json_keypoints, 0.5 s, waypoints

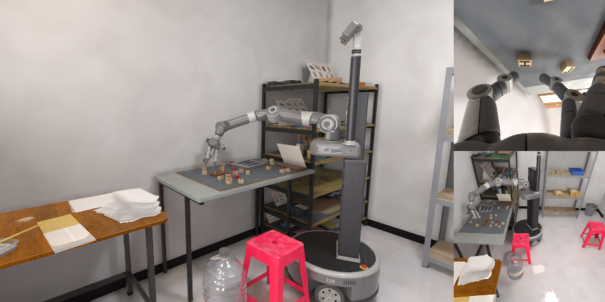R 910 101 88, 34 35 -88, -64 76 6, 40, tips 0 -33 176, 30 124 157, 0 30 178, -30 122 159. Base. Camera 27 1887 491, 37 -92 -17, -93 -37 -1
{"arm": {"points": [870.0, 59.3, 192.9, 929.6, 77.9, 86.1, 891.0, 123.9, 89.5], "thumb": [0.0, -32.9, 175.6], "index": [30.3, 124.4, 157.3], "middle": [0.0, 30.5, 177.8], "ring": [-30.3, 122.1, 159.4]}, "base": [0.0, 0.0, 0.000]}

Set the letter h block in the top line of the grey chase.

{"arm": {"points": [879.6, 59.0, 180.3, 940.4, 77.8, 74.2, 901.7, 123.9, 77.3], "thumb": [0.0, -32.3, 176.5], "index": [30.3, 124.0, 157.6], "ring": [-30.3, 124.3, 157.3]}, "base": [0.0, 0.0, -0.001]}
